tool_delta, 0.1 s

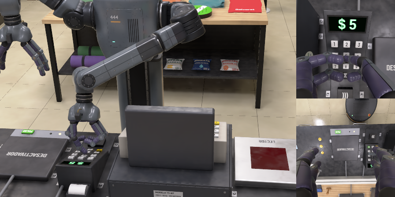R -502 684 1576, 0 100 0, 99 0 -16, 151, tips 22 -87 176, 22 87 176, -22 87 176, -22 -87 176. L -277 946 1410, -5 94 -34, -99 0 15, 0, tips 0 0 176, 22 -13 130, -22 -13 130, -22 13 130. Camera 1009, -2 47 88, 100 5 0

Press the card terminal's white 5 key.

R500500500 L500500498500500500500t500500500i500500500m500500500r500501501
